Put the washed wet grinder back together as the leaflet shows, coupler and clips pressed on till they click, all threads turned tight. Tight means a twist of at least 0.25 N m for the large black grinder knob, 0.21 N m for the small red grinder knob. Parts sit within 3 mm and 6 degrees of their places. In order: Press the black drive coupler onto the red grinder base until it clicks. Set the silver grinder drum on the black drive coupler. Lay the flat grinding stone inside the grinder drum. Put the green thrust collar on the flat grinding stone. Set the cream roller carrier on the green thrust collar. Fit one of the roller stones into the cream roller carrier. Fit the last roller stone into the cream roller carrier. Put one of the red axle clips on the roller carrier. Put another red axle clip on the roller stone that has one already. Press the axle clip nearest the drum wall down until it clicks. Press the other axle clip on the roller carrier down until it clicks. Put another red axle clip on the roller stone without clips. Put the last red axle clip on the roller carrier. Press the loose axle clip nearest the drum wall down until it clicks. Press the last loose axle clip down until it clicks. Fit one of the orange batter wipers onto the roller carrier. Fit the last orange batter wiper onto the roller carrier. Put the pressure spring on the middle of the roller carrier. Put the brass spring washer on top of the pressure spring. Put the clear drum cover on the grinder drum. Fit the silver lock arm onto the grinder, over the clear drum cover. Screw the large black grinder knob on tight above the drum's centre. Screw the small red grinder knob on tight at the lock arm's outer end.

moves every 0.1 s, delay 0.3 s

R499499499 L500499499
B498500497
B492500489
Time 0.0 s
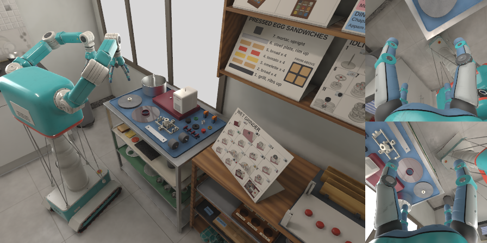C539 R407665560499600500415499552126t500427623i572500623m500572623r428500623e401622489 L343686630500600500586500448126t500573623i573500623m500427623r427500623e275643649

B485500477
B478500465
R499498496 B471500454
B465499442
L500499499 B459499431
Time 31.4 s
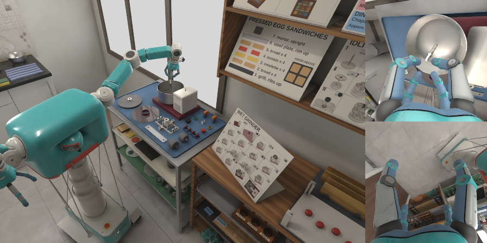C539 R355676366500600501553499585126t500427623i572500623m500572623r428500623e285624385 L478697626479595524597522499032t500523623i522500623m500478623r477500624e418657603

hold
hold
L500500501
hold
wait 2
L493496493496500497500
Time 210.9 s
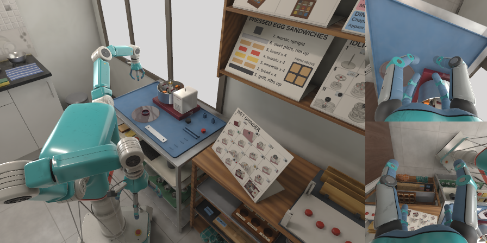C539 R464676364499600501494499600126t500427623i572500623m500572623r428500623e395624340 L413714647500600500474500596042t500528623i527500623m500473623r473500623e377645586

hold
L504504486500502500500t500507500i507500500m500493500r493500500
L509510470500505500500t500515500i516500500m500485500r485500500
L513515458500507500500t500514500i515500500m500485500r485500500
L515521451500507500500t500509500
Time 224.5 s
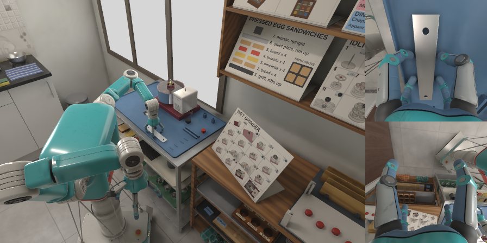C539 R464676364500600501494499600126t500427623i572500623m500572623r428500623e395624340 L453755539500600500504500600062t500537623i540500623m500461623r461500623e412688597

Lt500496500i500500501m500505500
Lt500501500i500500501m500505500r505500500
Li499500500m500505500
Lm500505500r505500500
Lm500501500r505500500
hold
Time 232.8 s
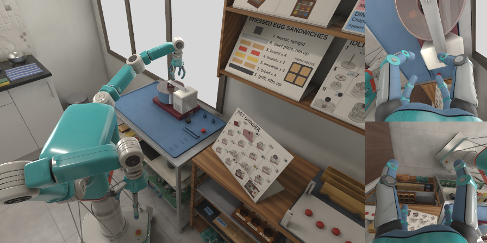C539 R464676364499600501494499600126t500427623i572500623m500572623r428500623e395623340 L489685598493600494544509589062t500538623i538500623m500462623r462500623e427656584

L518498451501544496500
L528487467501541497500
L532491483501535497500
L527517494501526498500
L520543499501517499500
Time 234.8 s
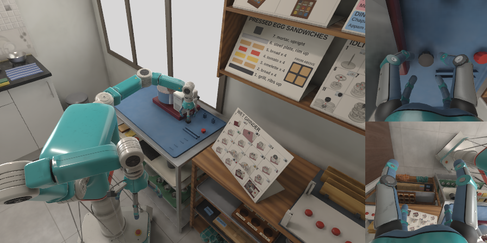C539 R464676364499600501494499600126t500427623i572500623m500572623r428500623e395623340 L509743567500600501600500495062t500538623i538500623m500462623r462500623e439679582

hold
L499505500t500498500i498500500m500501500r502500500
L499513501499500499500t500491498i488500498m500512498r512500498
L500518501t500496500i497500500m500503500r503500500
L500517500t500491498i489500498m500512498r512500498
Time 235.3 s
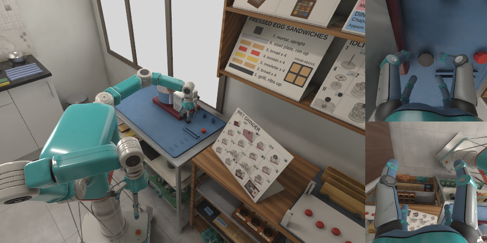C539 R464676364499600501494499600126t500427623i572500623m500572623r428500623e395623340 L509744567500600501600500495062t500537623i538500623m500462623r462500623e439679582

L500513499t500502501i502500501m500498501r498500501
L499510500
L499506501t500504501
hold
hold
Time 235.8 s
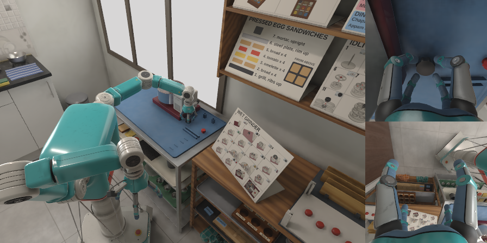C539 R464676364499600501494499600126t500427623i572500623m500572623r428500623e395623340 L509752567501600500600499495050t500532623i531500623m500469623r469500623e439683582

hold
Lt500495500i495500500m500505500r505500500
hold
Lt500495500i495500500m500505500r505500500
Lt500495500i495500500m500505500r505500500
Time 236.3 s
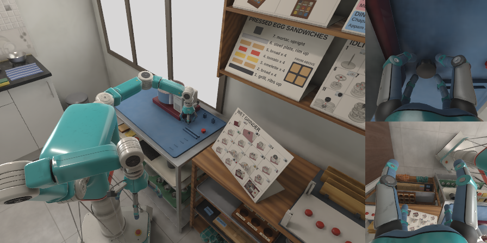C539 R464676364499600501494499600126t500427623i572500623m500572623r428500623e395623340 L509753568501600500600499495052t500532623i533500623m500467623r467500623e439683582

Lt500495500i495500500m500505500r505500500
Lt500495500i495500500m500505500r505500500
Li495500500m500501500r501500500
Lt500496498i495500498m500505498r506500498
Lt500490496i486500494m500515494r515500494
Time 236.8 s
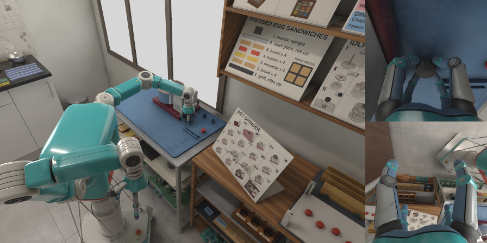C539 R464676364499600501494499600126t500427623i572500623m500572623r428500623e395623340 L509753568501600500600499495038t500525623i526500623m500474623r474500624e439683582

Lt500484493i479500490m500523489r523500489
L499491499t500488495i484500493m500519492r519500492
L499479499
L499463500500499500500
L498449500
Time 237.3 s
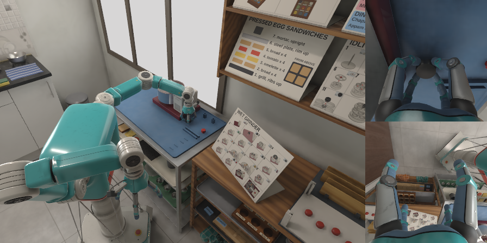C539 R464676364499600501494499600126t500427623i572500623m500572623r428500623e395623340 L509753568501600500600499495035t500523623i523500622m500475623r475500623e439683582

L498440500500499500500
L497438500500498500500
L496438500500497501500e498472495
L495438500500495501500e498473494
L493437500500492500500
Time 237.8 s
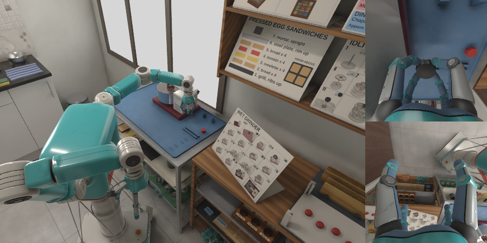C539 R464676364499600501494499600126t500427623i572500623m500572623r428500623e395623340 L508729568501600500600499497035t500523623i523500622m500475623r475500623e437675583

L490438500500489500500
L483448501500481500500
L474465501500470501500
L470483507500460501500
L472496516500452501500t500488495i484499493m499520492r520499491
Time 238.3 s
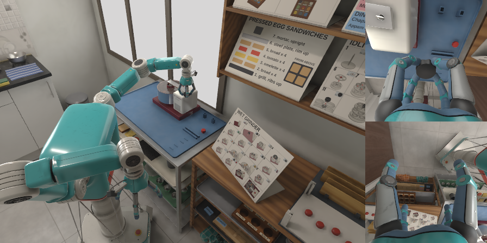C539 R464676364499600501494499600126t500427623i572500623m500572623r428500623e395623340 L505696568501600500599499512035t500523623i523500622m500475623r475500623e436661580

L476501525499448500500t500486493i481499491m499522490r522499489
L481500532499447500500t500485493i479499490m499524489r525499488
L484498537500446501500t500484492i478499489m499525488r525499487
L487495540500447501500i478499489m499525487r525499487
L489494543500447501500i479499489m499525487r525499487e489496503
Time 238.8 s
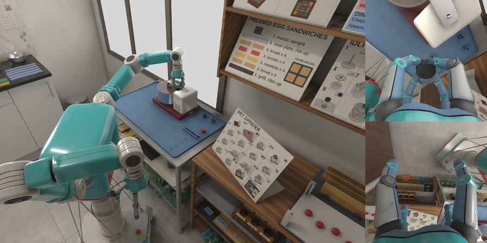C539 R464676364499600501494499600126t500427623i572500623m500572623r428500623e395623340 L491691576501600500558500581034t500523623i523500622m500475623r475500623e423658587

L490493545500447500500i479499490m498525488r525499488
L491492545500447500500i479499490m498525488r525499488
L492493546500447500500i479499490m498525488r525499488
L493495547500447500500i479499490m498525488r525499488
L492498547500448501500t500487494i482498492m498522490r522498490
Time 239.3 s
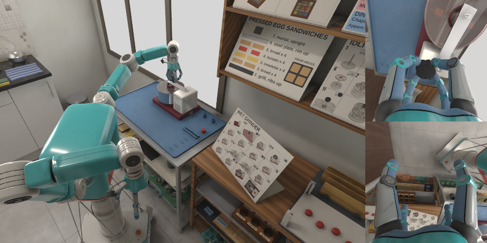C539 R464676364500600501494499600126t500427623i572500623m500572623r428500623e395623340 L484688601500600500454500589034t500522622i522500622m500475623r475500623e416657590

L492505545500449501500t500489495i485498493m498520491r520498491
L493514544501450500500i485498493m498520491r520498491
L494522537501459500500i486498494m498518492r519498492
L496527522500475500500i484498493m498520492r520498492
L498522510500488500500t500487495i483498493m498521491r521498491
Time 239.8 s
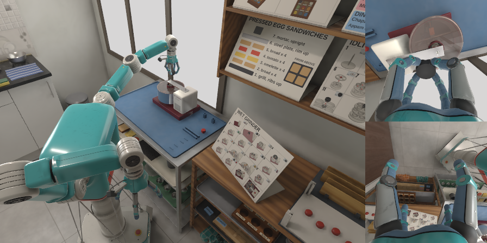C539 R464676364500600501494499600126t500427623i572500623m500572623r428500623e395623340 L480689623499600499402500522034t500523623i523500622m500475623r475500623e421658588

L498509503i483498493m498521491r521498491
L499500500i483498493m497521491r521498491
Li483498492m497521490r521498490
Li483498492m497521490r521498490
L497500497i483498492m497521490r521498490
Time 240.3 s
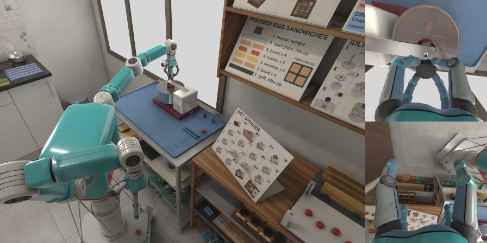C539 R464676364500600501494499600126t500427623i572500623m500572623r428500623e395623340 L478699632499600500401499488034t500523623i523500622m500475623r475500623e423663588

L493501491501501500500i483498492m497521490r521498490
L491502490i483498493m497521491r521498490
L493504493i483498493m497521491r521498490
L497506497i483498493m497521491r521498490
L499507500i483498492m497521490r521498490
L499505500i483498492m497521490r521498490
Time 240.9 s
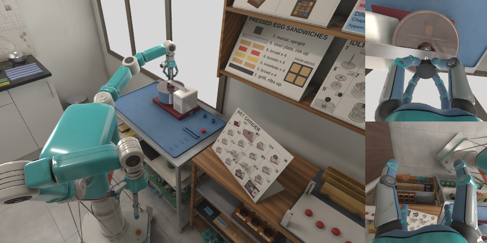C539 R464676364499600501494499600126t500427623i572500623m500572623r428500623e395623340 L476700629499600501401499489034t500523623i523500622m500475623r475500623e416662592

Li483498492m497521490r521498490
Li483498492m497521490r521498490
Li483498493m497521491r521498490
Li483498493m497521491r521498490
L500500500i483497493m497521491r521498490
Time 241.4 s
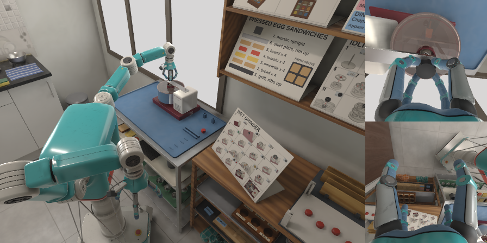C539 R464676364499600501494499600126t500427623i572500623m500572623r428500623e395623340 L476703628499600501401499489034t500523623i523500622m500475623r475500623e414663592

L500502500i483497492m497521490r521498490
L500503500i483497492m497521490r521498490
L499503500i483497492m497521490r522497490
L499502500501513500500t500487494i483497492m497522490r522497490
L500500500501537500500i482497492m497522490r523497489
L500500500500554500500t500485493i480497491m497524489r525497488
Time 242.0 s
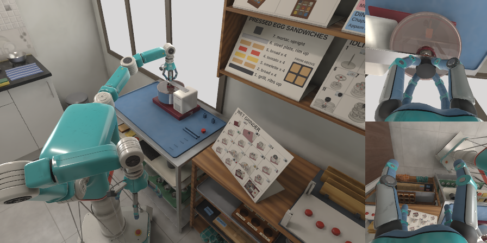C539 R464676364500600501494499600126t500427623i572500623m500572623r428500623e395623340 L476705628499600501401499489034t500523623i523500622m500475623r475500623e414664593

L500500500500559500500t499484492i479497490m497525488r526497487
L500500500500559500500i479497490m497525488r526497487e500498500
L500500499500560501500i479497490m497525488r525497487
L500500499500560501500i479497490m497524488r525497487
L499500499500560500500i479497490m497524488r525497487
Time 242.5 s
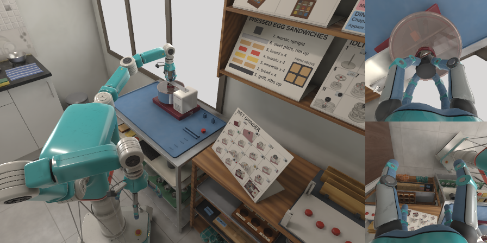C539 R464676364500600501494499600126t500427623i572500623m500572623r428500623e395623340 L476705629500600501429499571034t500523623i523500622m500476623r476500623e414664593

L499500499500560500500i479497490m497524488r525497487
L499500499500561501500i479497490m497524488r525497487
L499500499500560501500i479497490m497524488r525497487
L499500499500560501500i479497489m497524488r525497487
L499500499500560501500i479497490m497524488r525498488
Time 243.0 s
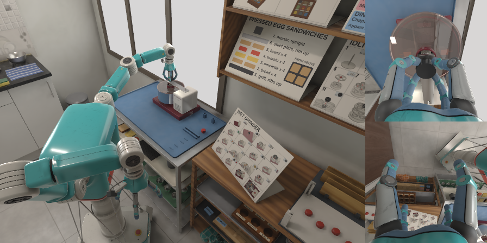C539 R464676364499600501494499600126t500427623i572500623m500572623r428500623e395623340 L476705629500600501532499595034t500523623i523500622m500476622r476500622e414664593

L499500499500560500500i479497490m497524488r525498488
L499500499500560500500i479497490m497524488r524498488
L498500499500560501500i478497489m497524488r524498487e498497499
L498500499501560501500i478497490m497524488r524498488
L498500499500560501500i478498489m497524488r524498488
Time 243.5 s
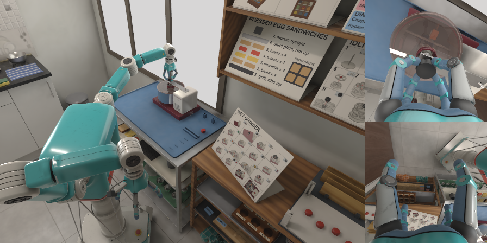C539 R464676364499600501494499600126t500427623i572500623m500572623r428500623e395623340 L476705628500600501599500514034t500523623i523500622m500476622r476500622e414665593

L498500500500560501500i478498489m497524488r524498488
L498500500500560501500i478498489m497524488r524498488
L498500500500560500500i478497489m497524488r524498488
L499500500500559501500i478497489m497524488r524498488
L499500500501559501500i478497489m497524488r524498488
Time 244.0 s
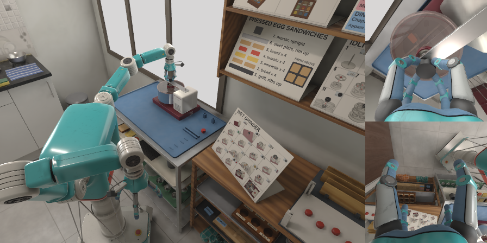C539 R464676364499600501494499600126t500427623i572500623m500572623r428500623e395623340 L476705628500600501556501417033t500523622i523500622m500476622r476500622e414665593

L499500500500560500500i478497489m497524488r524498488
L499500500500560500500i478497489m497524488r524498488
L499500500501560501500i478497489m497524488r524498488
L499500500501547501500i478497489m497524488r524497488
L499500500500523501500i478497489m497524488r524497488
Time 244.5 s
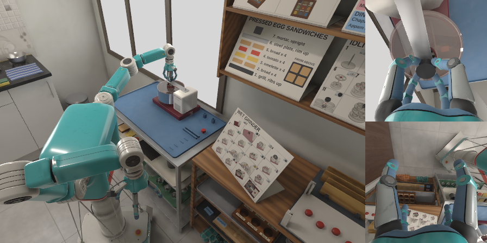C539 R464676364500600501494499600126t500427623i572500623m500572623r428500623e395623340 L476705628500600501462501408033t500523622i523500622m500476622r476500622e414665593

L499500500500506500500i478497489m497524488r524497488
Li478497489m497524488r524497488
Li478497489m497524488r524497488
Lt500492497i488499496m498513495r513499495
L499500500500498500500t500501500i499500500m500501500r501500500
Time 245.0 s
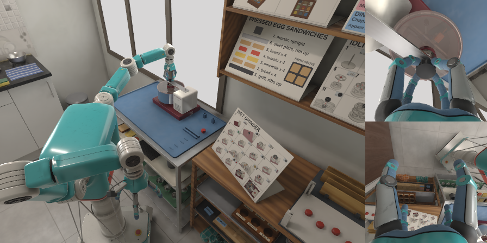C539 R464676364499600501494499600126t500427623i572500623m500572623r428500623e395623340 L476705628500600501420501441033t500523622i523500622m500476622r476500622e414666593

L499500500500493500500t500502500i501500500m500499500r499500500
L499500500500487500500t500503500i502500500m500498500r498500500
L499500500500474500500t500503500i503500500m500497500r497500500
L499500501500456500500t500503500i503500500e500497499
L499499501500445500500
L500498500500441499500t500502500i502500500
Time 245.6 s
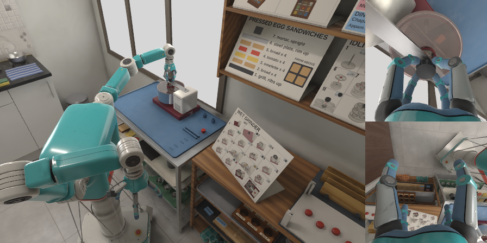C539 R464676364499600501494499600126t500427623i572500623m500572623r428500623e395623340 L476705628500600501434501425041t500526623i526500623m500472623r473500623e414666593

L500498499500441499500i502500500m500499500r499500500
L499499500500441499500i502500500r499500500
L499499500499441499500t500501500r499500500
L500498500499442499500r499500500
L500498500500442500500
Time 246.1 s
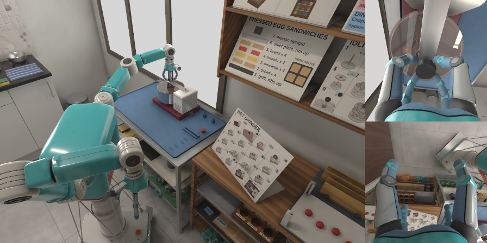C539 R464676364499600501494499600126t500427623i572500623m500572623r428500623e395623340 L476706628499600502533502406045t500529623i529500623m500471623r471500623e414665593

L500499500500441500500
L499499500500441499500e499496500
L499499500500441499500
L499498500500441500500
L499499500500442500500
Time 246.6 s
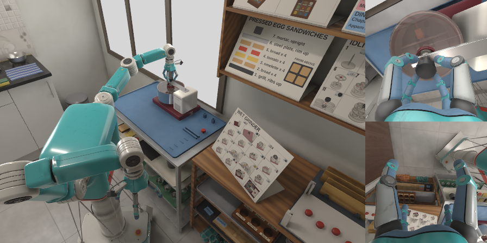C539 R464676364499600501494499600126t500427623i572500623m500572623r428500623e395624340 L476706628500600501599501486046t500530623i530500623m500470623r470500623e414665593

L500499500500442500500
L499499500500441499500
L499499500500441499500
L499499500500441499500
L500498500500441500500
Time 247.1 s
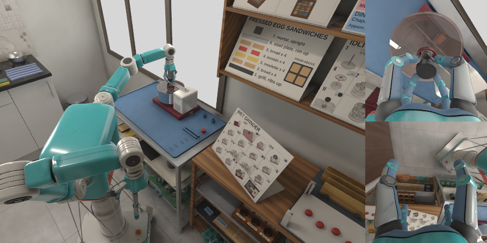C539 R464676364499600501494499600126t500427623i572500623m500572623r428500623e395624340 L476706628500600501559499581046t500530623i530500623m500470623r470500623e414664593

L500498500499441500500
L500499499499441499500
L499499500500441499500e498496500
L499499500500442500500
L499498500500442500500
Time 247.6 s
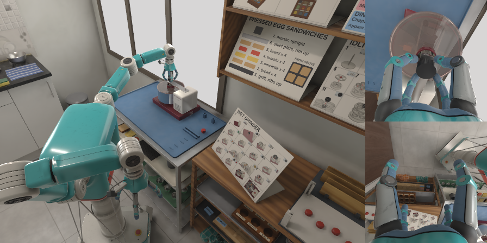C539 R464676364499600501494499600126t500427623i572500623m500572623r428500623e395624340 L476706628500600501455499589046t500530623i530500623m500470623r470500623e414665593

L499499500500441500500
L500499500500441499500
L499499500500454499500
L499499500500478499500
L499498500500494500500
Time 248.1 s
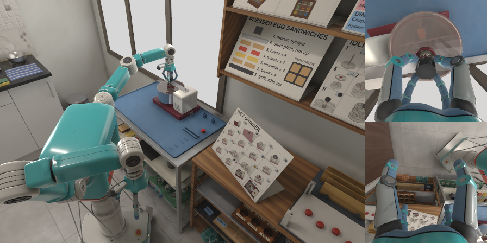C539 R464676364499600501494499600126t500427623i572500623m500572623r428500623e395623340 L476706628499600501400499501046t500530623i530500623m500470623r470500623e414664593

hold
L500499500
hold
L500499500500501500500t500496500i495500500m500505500r505500500
L499498500500503500500
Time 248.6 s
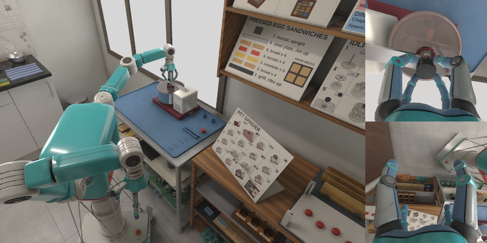C539 R464676364499600501494499600126t500427623i572500623m500572623r428500623e395623340 L476705628499600502402500482046t500530623i530500623m500470623r470500623e414663593

L499498500500505500500t500496500m500505500r505500500
L499499500500506500500t500496500i495500500m500505500r505500500
L499499500500518500500t500496500i495500500m500501500r505500500
L499499500500540500500t500496500i501500500r500500499
L499499500500554500500t500497499i494500498m500507498r506500498
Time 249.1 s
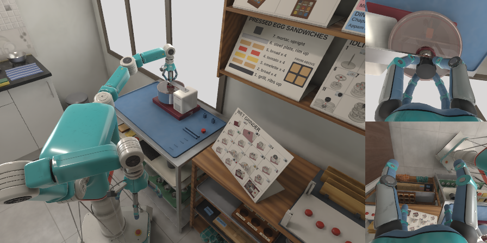C539 R464676364499600501494499600126t500427623i572500623m500572623r428500623e395623340 L476705628499600501401500487038t500526623i526500623m500474624r475500623e414664593

L500499499500559501500t500491496i485500493m500518492r516500493
L500499499500560501500t500486492i476500488m500526487r524500488
L500499499500560500500t500484492i476500488m500526487r525500487e499498499
L499498499500559500500r524500488
L499498499500560500500t500485493m500524488
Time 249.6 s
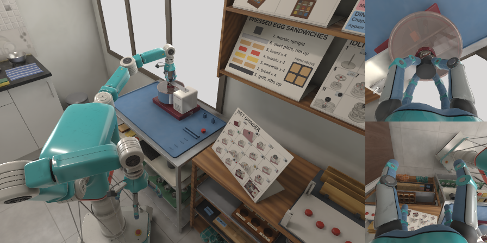C539 R464676364499600501494499600126t500427623i572500623m500572623r428500623e395623340 L476706628499600501423499564033t500523623i523500623m500476623r476500623e414664593

L499498499501560501500i478500489
L499498499501560500500
L499498499500560500500
L499498499500559501500
L499498499500559501500
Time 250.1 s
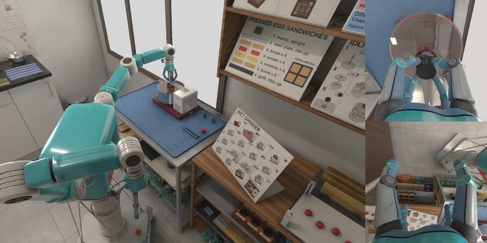C539 R464676364499600501494499600126t500427623i572500623m500572623r428500623e395624340 L476706628500600501534499594032t500523622i523500622m500477623r477500622e414664593

L499498499500560500500
L499498499500560500500
L499498499501560500500
L499498499501560500500e498497500
L498498499500560500500
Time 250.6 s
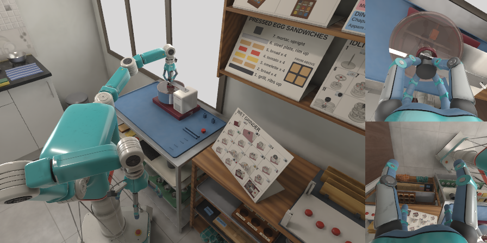C539 R464676364499600501494499600126t500427623i572500623m500572623r428500623e395623340 L476706628500600501597500523032t500523622i523500622m500477623r477500622e414665593

L499498499500560501500
L499498500501559501500
L499498500500560500500
L498498500500560500500
L499498500500560500500
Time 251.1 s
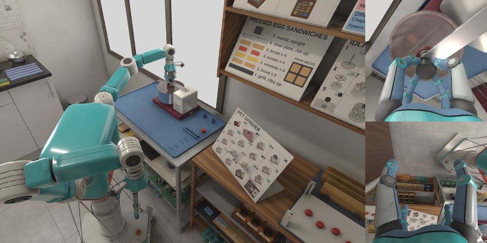C539 R464676364499600501494499600126t500427623i572500623m500572623r428500623e395623340 L476706628499600501556501417032t500523622i523500622m500477623r477500622e414665593

L499498500501559500500
L499498500501559500500
L499498500500560501500
L499499500500547501500
L499498500500523500500
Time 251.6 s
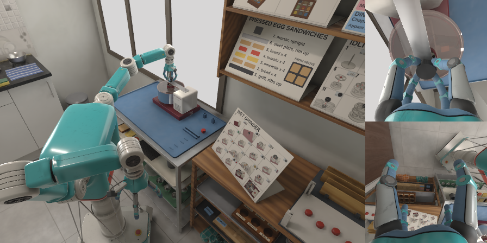C539 R464676364499600501494499600126t500427623i572500623m500572623r428500623e395623340 L476706628500600501451501413032t500523622i523500622m500477623r477500622e414666593

hold
hold
Lt500488495i482500492m500519492r518500492
L499498500500497500500t500496499i494500498m500507498r506500498
L499498500500491500500t500501500i501500500m500499500r499500500
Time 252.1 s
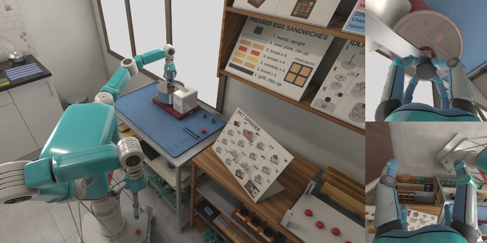C539 R464676364499600501494499600126t500427623i572500623m500572623r428500623e395623340 L476706628500600501419500441032t500523622i523500622m500477623r477500622e414666593

L499499500500482500500t500502500i502500500m500498500r498500500e499496499
L499499500500465500500t500503500i503500500m500497500r497500500
L499498500500450499500t500504500i503500500m500497500r497500500
L500499500500443499500t500503500r497500500
L500499500500441500500t500502500i503500500m500497500r497500500
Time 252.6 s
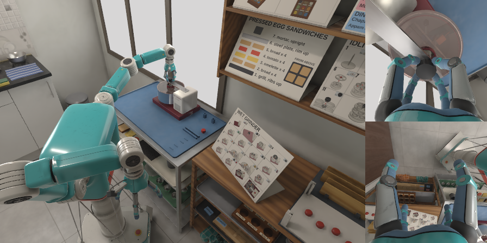C539 R464676364500600501494499600126t500427623i572500623m500572623r428500623e395623340 L476706628499600501433500426037t500525622i525500623m500474623r475500623e414666593

L500499499500441500500t500501500
L499499499500442499500t500502500r498500500
L499499500500441499500i501500500
L499498501500441499500
L500498500500441500500
